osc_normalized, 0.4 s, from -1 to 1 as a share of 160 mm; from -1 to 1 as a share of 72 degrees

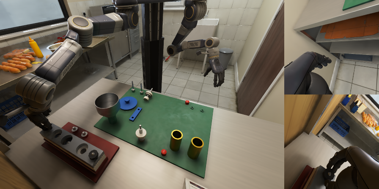R 477 -654 921, 0 -1 -100, -66 -75 0, 21, tips 13 29 124, 23 66 125, 6 63 125, -10 43 56, -22 42 51. L 303 269 832, -9 0 -100, -100 0 9, 96, tips 15 12 123, 21 -106 124, 4 -106 125, -13 -107 122, -28 -104 102. Base. Camera 898 -341 1321, -76 17 -63, 26 96 -6

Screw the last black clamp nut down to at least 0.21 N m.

[0.000, 0.000, 0.000, 0.000, 0.000, -0.003, 0.38, -0.007, -0.055, 0.008, 0.001, 0.034, 0.001, 0.000, 0.038, 0.005, 0.000, 0.000, 0.000, 0.000, 0.000, 0.000, -0.002, -0.003, 0.002, 0.000, 0.000, 0.000, -1.00, 0.000, 0.000, 0.000, 0.000, 0.000, 0.000, 0.000, 0.000, 0.000, 0.000, 0.000, 0.000, 0.000, 0.000, 0.000, 0.000, 0.000, 0.000]
